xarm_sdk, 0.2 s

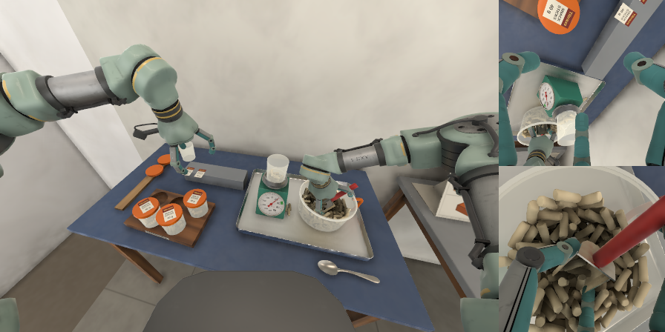R 524 -300 859, 24 -47 -85, -92 -39 -5, 89, tips 0 -11 147, 68 41 144, -53 42 145. L 516 170 1069, 26 -6 -96, 69 71 14, 97, tips 0 56 147, 49 -28 147, -49 -28 147. Base. Head 0 40. Camera 111 -1 1368, 76 0 -65, 0 -100 0
right.set_servo_cartesian([523.9, -299.8, 859.4, -176.8, -31.6, -68.7])
right.set_gripper_position(533)
right.move_thumb(0.0, -10.7, 147.1)
right.move_index(68.3, 40.7, 144.1)
right.move_middle(-53.2, 41.7, 145.2)
left.set_servo_cartesian([515.9, 169.8, 1068.8, 171.6, 13.0, 134.1])
left.set_gripper_position(578)
left.move_thumb(0.0, 56.4, 146.8)
left.move_index(48.9, -28.0, 146.8)
left.move_middle(-48.6, -28.0, 147.0)
base.move(0.0, 0.0, 0.0)
head.move(0.0, 40.1)

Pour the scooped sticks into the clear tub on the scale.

right.set_servo_cartesian([521.5, -285.8, 868.4, -175.4, -25.3, -69.4])
right.set_gripper_position(443)
right.move_thumb(0.0, 11.7, 133.4)
right.move_index(65.9, 30.9, 146.2)
right.move_middle(-48.4, 20.5, 146.8)
left.set_servo_cartesian([516.1, 170.6, 1068.7, 171.6, 13.1, 134.1])
left.set_gripper_position(583)
left.move_thumb(0.0, 57.1, 146.7)
left.move_index(49.5, -27.6, 146.6)
left.move_middle(-49.0, -28.1, 147.0)
base.move(0.0, 0.2, 0.0)
head.move(0.1, 40.1)
